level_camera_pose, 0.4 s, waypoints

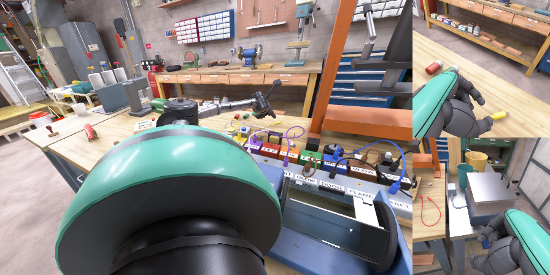R 424 142 -322, -21 88 43, 89 -1 46, 11, tips 15 28 124, 15 65 125, 7 43 74, -10 41 66, -22 39 59. L 282 358 747, 66 72 23, 33 -1 -94, 11, tips 15 -28 124, 15 -65 125, 6 -43 74, -10 -41 66, -21 -39 60. Base. Head 80 30. Camera 425, -6 51 86, 99 12 0
R606536169479588543589499546011t500500500i500500500m500500500r500500500l500500500 L570590437566572523533499406011t500500500i500500500m500500500r500500500l500500500 B500500500 E500500

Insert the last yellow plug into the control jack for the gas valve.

Rt500499500l500500499 L580604442565572524533502406011
